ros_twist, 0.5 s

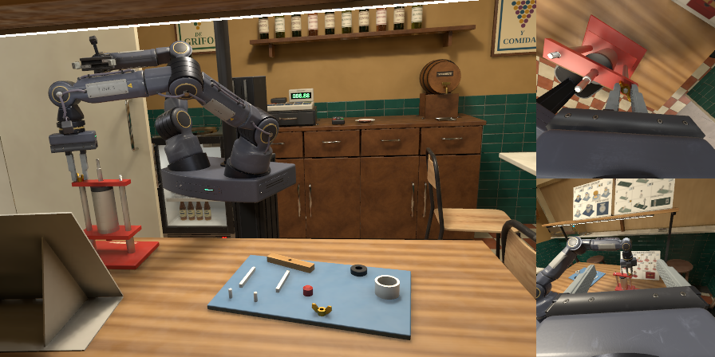R 272 -355 559, 70 71 -7, 71 -71 -3, 110. L 561 -61 246, 0 0 -100, 75 -66 0, 18. Base. Camera 1171 990 491, -80 -55 -25, -55 83 -5

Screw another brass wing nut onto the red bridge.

right_twist: {linear: {x: 0.000, y: 0.000, z: 0.000}, angular: {x: 0.00, y: 0.00, z: 0.00}}
right_gripper: {position: 0.110}
left_twist: {linear: {x: 0.000, y: 0.000, z: 0.000}, angular: {x: 0.00, y: 0.00, z: 0.00}}
left_gripper: {position: 0.050}
cmd_vel: {linear: {x: 0.000, y: 0.000}, angular: {z: 0.000}}
